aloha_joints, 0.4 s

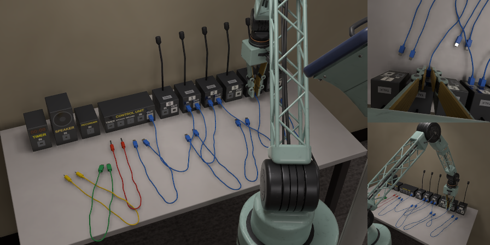R joints 113 44 103 -1 33 -23, -271 -713 53, 0 0 -100, 100 1 0, 14. Torso joints 52. Base. Camera 625 729 1317, -28 -70 -65, -93 37 0
[1.967, 0.759, 1.804, -0.009, 0.579, -0.397, 0.08, 0.052, 0.000, 0.000, 0.000]

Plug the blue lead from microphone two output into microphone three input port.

[1.967, 0.765, 1.788, 0.007, 0.582, -0.411, 0.00, 0.052, 0.000, 0.000, 0.000]
